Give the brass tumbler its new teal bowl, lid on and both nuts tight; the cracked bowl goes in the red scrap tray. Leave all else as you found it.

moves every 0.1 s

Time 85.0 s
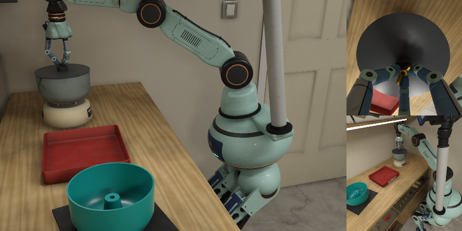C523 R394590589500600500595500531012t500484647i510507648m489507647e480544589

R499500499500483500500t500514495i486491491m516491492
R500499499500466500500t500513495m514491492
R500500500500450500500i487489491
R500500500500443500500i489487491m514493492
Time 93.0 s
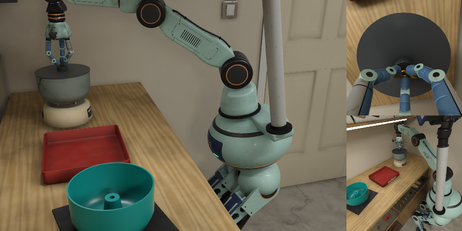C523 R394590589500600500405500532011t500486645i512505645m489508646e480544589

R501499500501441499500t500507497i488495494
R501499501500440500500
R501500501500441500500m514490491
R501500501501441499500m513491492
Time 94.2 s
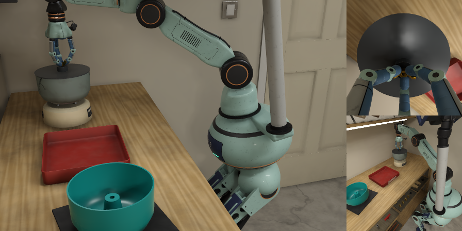C523 R394590589500600500569500427011t500485646i511505645m488507646e479544589

R500500500500441500500t500502499i498499499m503498498
R500500500501445500500t500499500i501501500m499501500
R499500500501465500500t500497500i503502500m497502500
R500500499500487500500t500495500i504503500m496503500
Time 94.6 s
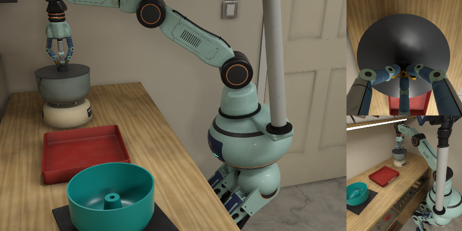C523 R394590590500600500598500483016t500483646i513506645m486508647e479544589

Rt500482500i516510501m484510500
Rt500479500m485508500
R500500500500500500500m489506500
Rt500497500i505504501
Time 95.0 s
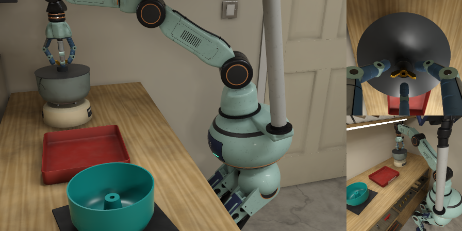C523 R394590589500600500599500483051t500462646i527515646m472516647e479544589

R500500500500504500500t500503501
R500500500500525500500
R500500500500547500500t500502500
R500500500500557500500t500501500
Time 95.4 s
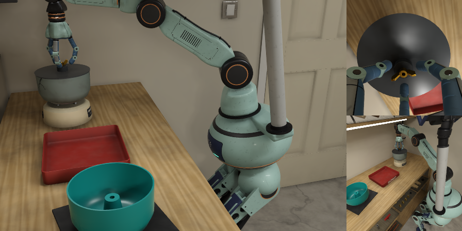C523 R394590589500600500586500449050t500466647i528516647m471517647e479544589

R500500500500558501500t500501500
R500500500500559501500
R500500500499559500500
R499500500499559500500
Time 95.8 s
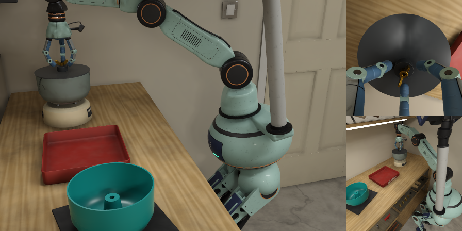C523 R394590589500600500505500400050t500467647i528516647m471517647e480544589

R499500500500560500500
R500500500500559500500
R501500500499559500500
R501500500499560500500
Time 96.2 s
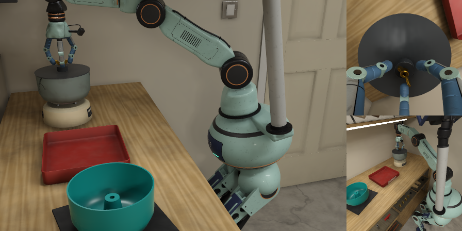C523 R394590589500600500425500434050t500467647i528516647m471517647e479544589

R500500500500559500500
R500500500500559500500
R500500500500559501500
R500500500500559501500
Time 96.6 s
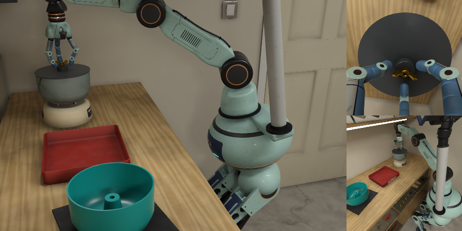C523 R394590589500600500401500515050t500467647i528516647m471517647e480544589

R500500500499560500500
R500500500499560500500
R500500500500559500500
R500500500500559501500
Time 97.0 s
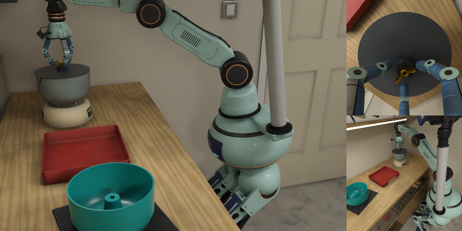C523 R394590589500600500440500580050t500467647i528516647m471517647e479544589

R500500500500559501500
R500500500500560500500
R499500500499559500500t500506500i495497500m505497500
R499500500500559501500t500512500i489494500m510494500
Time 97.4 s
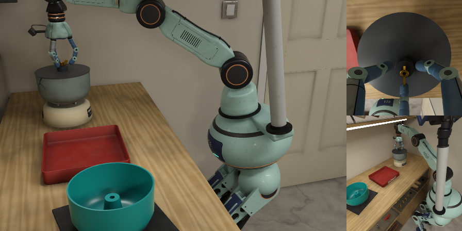C523 R394590589500600500536500593045t500470647i526515647m473516647e479544589

R500500500500555500500t500512500i489494500m510494500
R501500500500534500500t500512500i489493500m511494500
R500500500500512500500t500502499i497498499m503498499
Rt500506497i492495496m508495496
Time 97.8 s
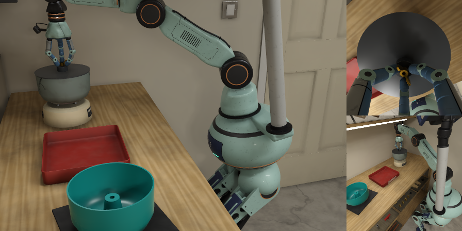C523 R394590589500600500571500571021t500481646i516509647m483510646e479544589

R500500500t500510495i488493493m512493493
Rt500508497i491495496m509495496
Rt500505499i494497498m505498499
R500500501500496500500t500506498i492495496m506499498
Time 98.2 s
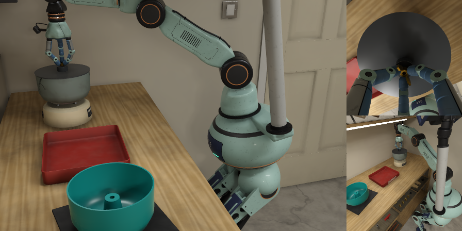C523 R394590589500600500570500571013t500485645i512508645m488506644e479544589

R500500501500475500500i491494495m507498497
R500500500500453500500t500507497i491493495m508498497
R500500500500443500500t500508497i490492494m510498496
R500500500500441500500t500509496i488491493m511497495
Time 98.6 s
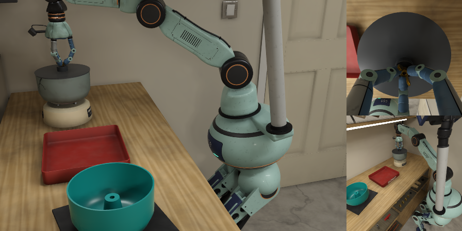C523 R394590589500600500520500598012t500486645i512508645m488505644e479544589

R500500500500441500500t500510495i487490492m512497494
R500500500501440500500m512497494
R500500500501441500500
R500500500500440499500
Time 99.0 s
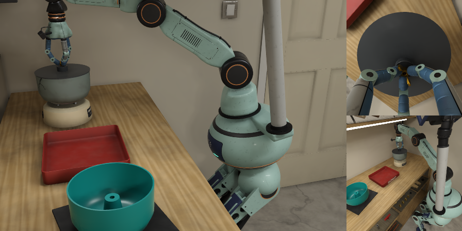C523 R394590589499600500437499578011t500487645i512508645m488505644e480543589

R500500500500440499500
R500500500500441500500
R501500499500441500500
R501500499501441500500t500508496i486489491m513498494
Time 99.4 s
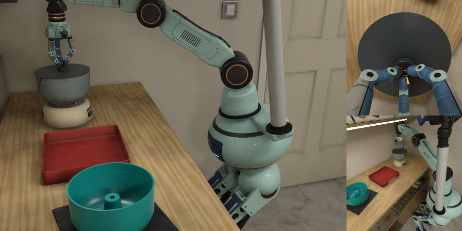C523 R394590589500600500401500488011t500487644i512508645m488506644e480544589

R500500499501441500500
R501500499501441499500
R501500500500441499500
R501500499500440499500
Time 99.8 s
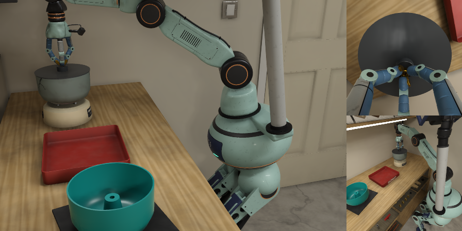C523 R394590589500600500437500422011t500487644i512508645m488506644e479544589

R501500499501441500500
R501501499501440500500
R501500499500441499500i487489491m515499493
R501500500500440499500
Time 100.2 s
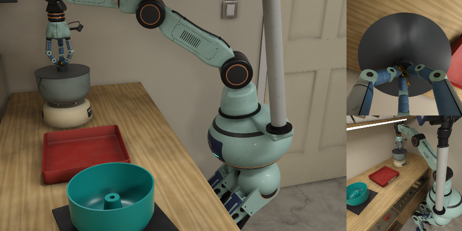C523 R394590589500600500521500402011t500487645i511507645m488505644e479544589

R501501500501441500500
R502501500501440500500t500506497i490492494m510498495
R502500500501441499500t500502499i496498498m504500499
R501500501500445499500t500499500i501501500m499501500
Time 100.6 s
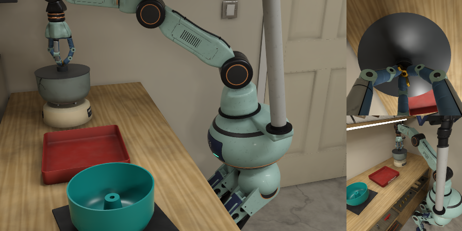C523 R394590589500600500593500464012t500486645i512507645m487504644e479544589

R501501501500465500500t500498500i503502500m497503500
Rt500496500i505502500m496504500
R501500500500498500500t500482501i515508501m486513502
Rt500482501m483515503
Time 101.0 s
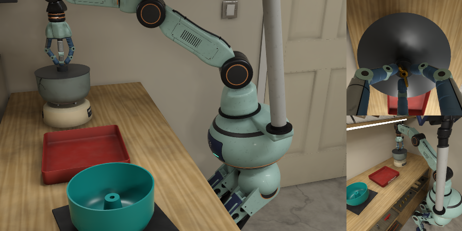C523 R394590589500600500599500484033t500475646i520512646m478510645e480544589

Rt500488501i511506501m483516502
Rm492507501
R500500500500504500500m500500501
R500500500500524500500m504497500
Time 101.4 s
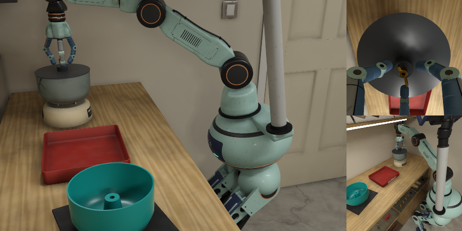C523 R394590589500600500597500477052t500467647i528516646m468519647e480544589

R500500500500544500500m504497500
R500500500500554500500
R500500500500556500500
R500500500500556500500
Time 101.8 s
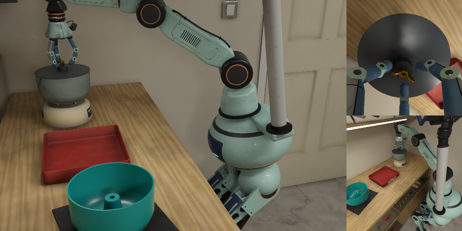C523 R394590589500600500552500415050t500467647i528516646m471517647e479544589

R500500500500556500500
R500501500500556501500
R500501500499555501500
R500500500499556500500
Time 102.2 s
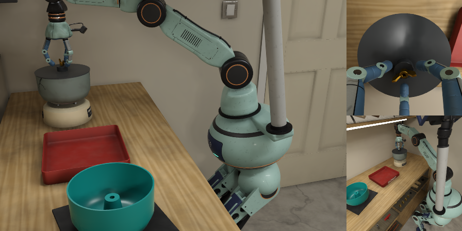C523 R394590589500600500482500402050t500467647i528516646m471517647e480543589

R500500500500557500500
R500500500500556500500
R500499500499555500500
R500500500499555500500
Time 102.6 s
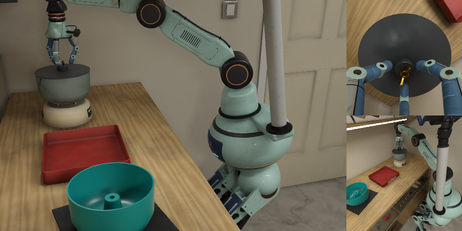C523 R394590589500600500409500458050t500467647i528516646m471517647e479544589

R500500500500556500500
R500500500500555500500
R500500500500555501500
R500500500500556501500
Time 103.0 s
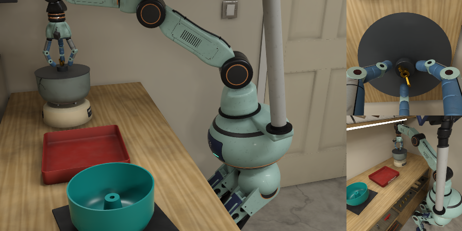C523 R394590589500600500404500528050t500467647i528516646m471517647e479544589

R500500500500556500500
R500500500499555500500
R500500500499557501500
R500500500500556501500
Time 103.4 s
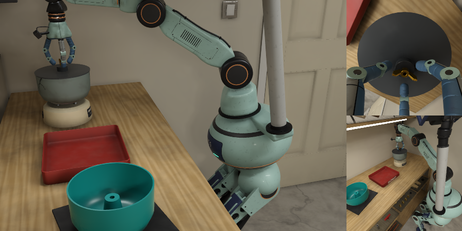C523 R394590589500600500468500595050t500467647i528516646m471517647e480544589

R500500500500555500500
R499500500500555500500
R500500500500556500500t500506500i496497500m505497500
R500500500500556501500t500512500i490494500m511494500
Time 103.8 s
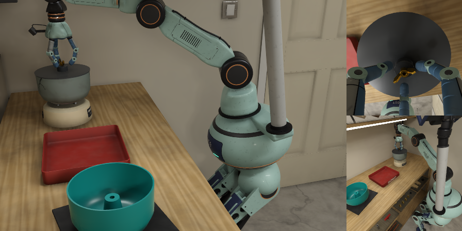C523 R394590589500600500548500588045t500470647i527515646m473516647e479544589

R500500500500552501500t500512500m511494500
R500500500499532500500t500512500i490495500m511494500
R500500500500511500500t500502499i498499499m502498499
R500500500500502500500t500506497i493496497m507495496
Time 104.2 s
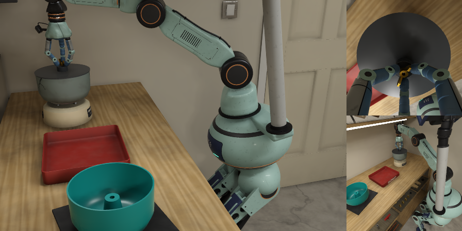C523 R394590589500600500578500562022t500481646i517510646m483510646e479544589

Rt500503500i496498500m504497500
Rt500503501i498499501m503499501
Rt500496502i499499502m502499502
R500500500500496500500t500501499i499499499m502498498
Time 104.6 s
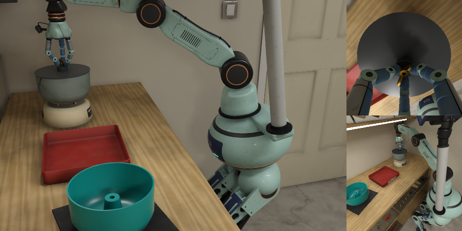C523 R394590589500600500578500563017t500482647i514508647m487508647e479544589

R500500500500477500500t500509496i491494495m510494494
R500500500500456500500t500514494i485491492m515491491
R500500500501446500500t500513494i485490491m514492492
R500499500501444500500i488490492
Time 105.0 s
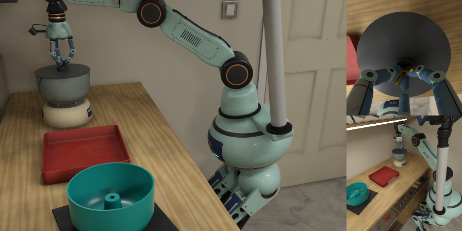C523 R394590589500600500525500597010t500486646i510509645m490506645e480544589

R500499500500444500500m512493493
R500500500500444499500t500511495i490489493
R500499499500443499500t500510495
R500499499500444500500i491489493m511494494
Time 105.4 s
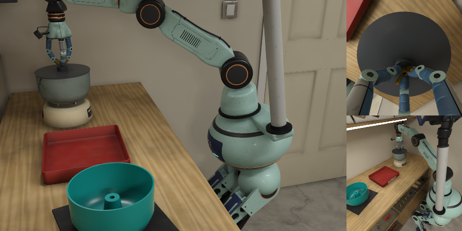C523 R394590590500600500453500588010t500486646i510509645m490506645e479544589

R501500499500444500500t500509496i491489494
R501499499501445500500i492489494m510494494
R501499499501444500500
R501500499500444499500t500508496i493489494m509494495
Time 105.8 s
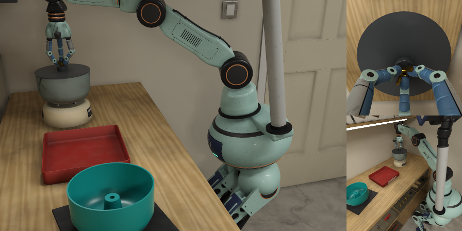C523 R394590590499600500401499515010t500486646i511509645m490507645e480543589

R501500499500444499500
R501499499500444499500t500507497i494490495m508495496
R502499499501444500500m508495495
R502500500501444500500
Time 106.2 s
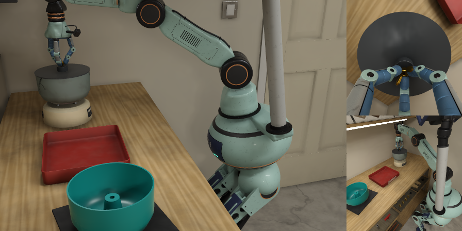C523 R394590589499600500423500436011t500486646i511509645m489507645e479544589

R502500500500444499500i495490496
R502500500500444499500t500507497i496490496m508495496
R502499500501445500500
R502499500501444500500m508496496
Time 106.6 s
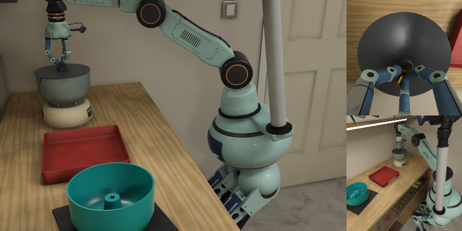C523 R394590589499600500496500400011t500486646i510509645m489507645e480544589

R502500501500444499500
R501500501500444499500t500507497i498490497m508496496
R501499501501444500500t500506497i498491497m507497497
R501500501501444500500t500505498i498495498m505498498
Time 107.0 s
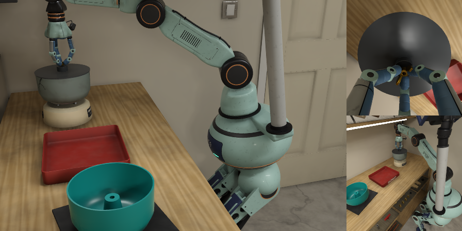C523 R394590589500600500572500431011t500485646i511508645m490507645e479544589

R501500502501444500500t500502499i499498499m501499499
R501500502500449499500t500499500i500501500m499501500
R501500501500468499500t500497500i503501500m497502500
R500500501500488500500t500495500i505502500m496503500
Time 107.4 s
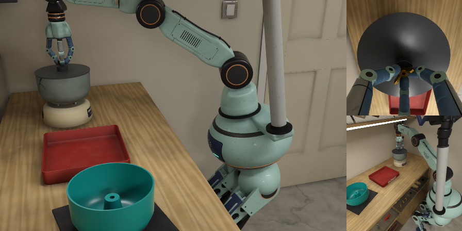C523 R394590589500600500598500483015t500483647i511511645m487508646e479544589

Rt500483500i519507501m484509501
Ri523508501
Rt500489500i523507500
Ri510503500
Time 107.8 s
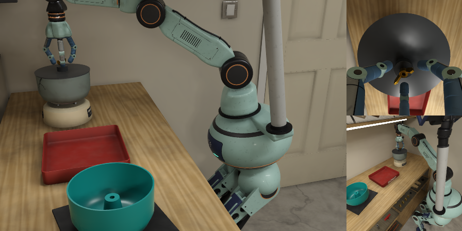C523 R394590589500600500599500483050t500468647i531518646m474515647e479544589

R500500500500504500500i499499500
R500500500500524500500i495498501
R500500500500545500500i495498501
R500500500500555500500
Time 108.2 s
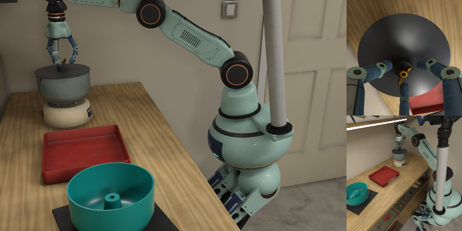C523 R394589589500600500582500442050t500467647i530517647m472516647e479544589

R500500500500556500500
R500500500500558500500
R500500500500557500500
R500500500500556501500
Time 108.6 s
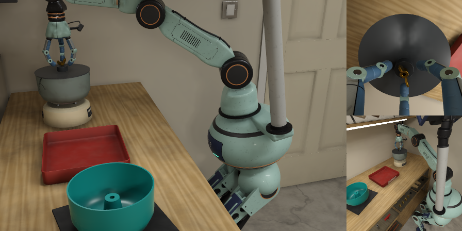C523 R394589589500600500509500400050t500467647i529516647m472516647e479545589

R500500500500556501500
R500500500499557500500
R500500500499557500500
R500500500500557500500
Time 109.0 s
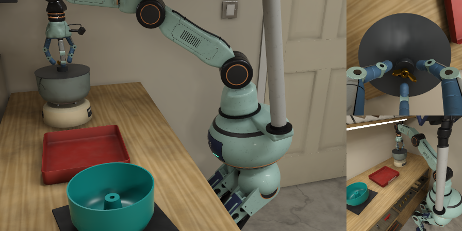C523 R394589589500600500440500420050t500467647i529516647m472516647e479544589

R500500500500557500500
R500501500499557501500
R500501500499557501500
R500499500500556500500
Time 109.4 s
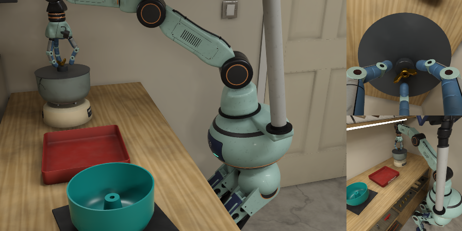C523 R394590589500600500400500504050t500467647i529516647m472516647e480544589

R499499500500557500500
R499500500500558500500
R500501500499557500500
R500500500499558501500
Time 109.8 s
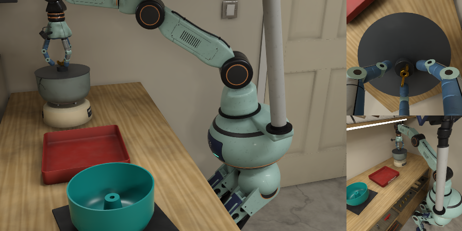C523 R394590589500600500437500578050t500467647i529516647m472516647e479545589

R500500501500557501500
R500500500500557500500
R500500500500557500500
R500500500500557500500
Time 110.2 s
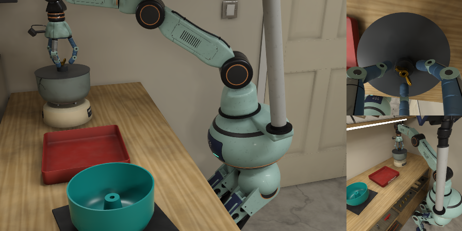C523 R394590589500600500518500598050t500467647i529516647m472516647e479545589

R500500500500557501500t500505500i495497500m504497500
R500500500500557501500
R500500500499553500500t500505500i495497500m505497500
R500500500499533500500t500505500i495497500m505498500
